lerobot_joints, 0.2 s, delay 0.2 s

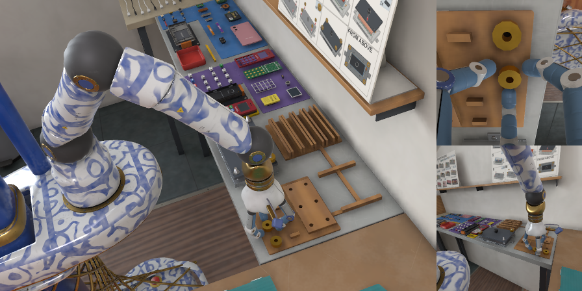R joints 61 36 28 111 -27 38 -159, 400 -272 869, 1 -1 -100, -80 60 -1, 33, tips 0 -25 146, 21 12 146, -22 12 147. Torso joints 541. Base. Camera 189 -841 1695, 18 72 -68, 91 -38 -17
{"j1.pos": 61.0, "j2.pos": 36.4, "j3.pos": 28.0, "j4.pos": 111.5, "j5.pos": -27.3, "j6.pos": 37.9, "j7.pos": -159.1, "grip.pos": 24, "thumb_x.pos": 0.0, "thumb_y.pos": -24.9, "thumb_z.pos": 146.2, "index_x.pos": 21.4, "index_y.pos": 12.2, "index_z.pos": 146.5, "middle_x.pos": -21.6, "middle_y.pos": 12.0, "middle_z.pos": 146.7, "t1.pos": 541.4, "forward.pos": 0.0, "left.pos": 0.0, "turn_left.pos": 0.0}

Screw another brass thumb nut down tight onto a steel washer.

{"j1.pos": 60.9, "j2.pos": 36.5, "j3.pos": 27.9, "j4.pos": 111.4, "j5.pos": -27.3, "j6.pos": 37.9, "j7.pos": -159.0, "grip.pos": 16, "thumb_x.pos": 0.0, "thumb_y.pos": -20.0, "thumb_z.pos": 146.2, "index_x.pos": 17.2, "index_y.pos": 10.1, "index_z.pos": 146.5, "middle_x.pos": -15.5, "middle_y.pos": 9.2, "middle_z.pos": 146.7, "t1.pos": 541.4, "forward.pos": 0.0, "left.pos": 0.0, "turn_left.pos": 0.0}
